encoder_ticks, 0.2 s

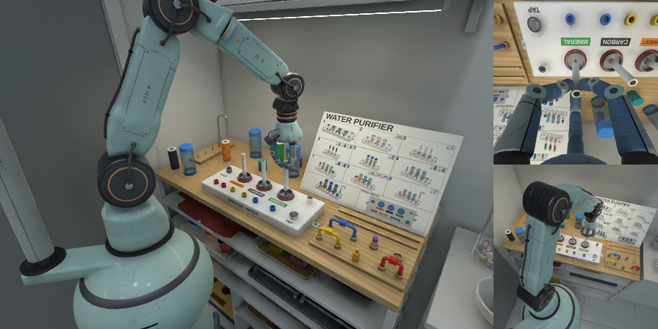R joints 69 20 109 9 49 -86, 160 -430 163, 1 -1 -100, 98 20 0, 9, tips 0 -12 146, 11 7 147, -12 6 147. Torso joints 292. Base. Camera -599 -226 591, 87 -9 -48, -13 -99 -5
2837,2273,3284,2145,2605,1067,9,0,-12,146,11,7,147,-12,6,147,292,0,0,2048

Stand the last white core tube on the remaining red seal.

2836,2278,3288,2147,2596,1066,0,0,-5,143,1,2,142,-1,1,141,292,0,0,2048
